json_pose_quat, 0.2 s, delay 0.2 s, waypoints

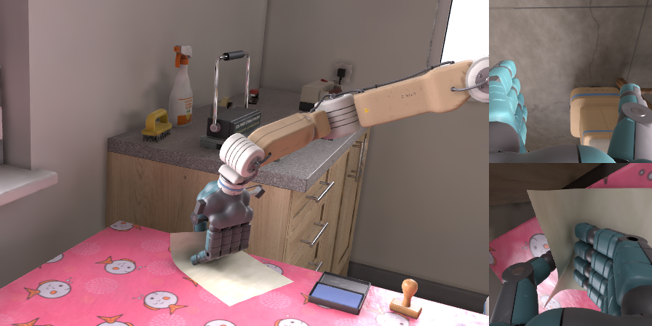R 324 -782 780, -15 -30 -94, 43 84 -33, 12, tips 0 -20 180, 43 17 183, 14 17 183, -14 17 183, -43 17 183. L 668 242 762, 0 0 -100, 0 -100 0, 156, tips 0 97 180, 43 -93 183, 14 -93 183, -14 -93 183, -43 -93 183. Camera 1459 -293 1363, -90 -33 -29, -37 92 9
{"right": {"position": [0.324, -0.782, 0.780], "rotation": [0.037, -0.229, -0.959, 0.164], "gripper": 0.012, "thumb": [0.000, -0.020, 0.180], "index": [0.043, 0.017, 0.183], "middle": [0.014, 0.017, 0.183], "ring": [-0.014, 0.017, 0.183], "little": [-0.043, 0.017, 0.183]}, "left": {"position": [0.668, 0.242, 0.762], "rotation": [0.001, -1.000, 0.000, 0.001], "gripper": 0.156, "thumb": [0.000, 0.097, 0.180], "index": [0.043, -0.093, 0.183], "middle": [0.014, -0.093, 0.183], "ring": [-0.014, -0.093, 0.183], "little": [-0.043, -0.093, 0.183]}}

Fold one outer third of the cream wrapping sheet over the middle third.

{"right": {"position": [0.323, -0.780, 0.831], "rotation": [0.035, -0.236, -0.959, 0.152], "gripper": 0.034, "thumb": [0.000, -0.031, 0.181], "index": [0.043, 0.031, 0.184], "middle": [0.014, 0.031, 0.184], "ring": [-0.014, 0.031, 0.184], "little": [-0.043, 0.029, 0.184]}, "left": {"position": [0.669, 0.242, 0.761], "rotation": [0.000, -1.000, -0.001, 0.000]}}
